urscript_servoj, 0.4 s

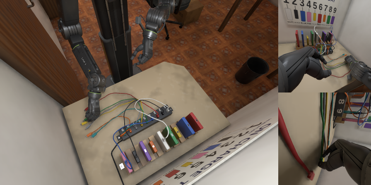R joints -22 12 5 96 -51 -43 16, 356 -432 11, 0 -80 -60, 100 -1 1, 7, tips 13 25 105, 13 53 105, 5 36 63, -8 34 56, -18 33 50. L joints 0 13 -50 127 12 -64 65, 313 -115 204, -19 -72 -66, -98 16 10, 10, tips 13 -23 104, 13 -56 105, 5 -36 62, -8 -34 55, -18 -33 50. Torso joints 936. Base. Camera 671 -340 759, -35 25 -90, 57 82 1
servoj([-0.3812, 0.2084, 0.0807, 1.6839, -0.8829, -0.7463, 0.2716]) # right
rq_move(233) # right
set_thumb([0.013, 0.025, 0.105]) # right
set_index([0.013, 0.053, 0.105]) # right
set_middle([0.005, 0.036, 0.063]) # right
set_ring([-0.008, 0.034, 0.056]) # right
set_little([-0.018, 0.033, 0.050]) # right
servoj([0.0082, 0.2187, -0.8657, 2.2242, 0.2021, -1.1160, 1.1262]) # left
rq_move(222) # left
set_thumb([0.013, -0.023, 0.104]) # left
set_index([0.013, -0.056, 0.105]) # left
set_middle([0.005, -0.036, 0.062]) # left
set_ring([-0.008, -0.034, 0.055]) # left
set_little([-0.018, -0.033, 0.050]) # left
set_torso([0.936])
set_base([0.000, 0.000, 0.0000])

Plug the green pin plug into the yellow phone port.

servoj([-0.3804, 0.2101, 0.0803, 1.6762, -0.8770, -0.7432, 0.2715]) # right
rq_move(255) # right
set_thumb([0.013, 0.034, 0.105]) # right
set_index([0.014, 0.047, 0.105]) # right
servoj([0.0099, 0.2168, -0.8657, 2.2236, 0.2023, -1.1186, 1.1266]) # left
set_thumb([0.012, -0.023, 0.104]) # left
set_index([0.012, -0.056, 0.106]) # left
set_little([-0.018, -0.033, 0.049]) # left
set_base([0.000, 0.000, -0.0002])
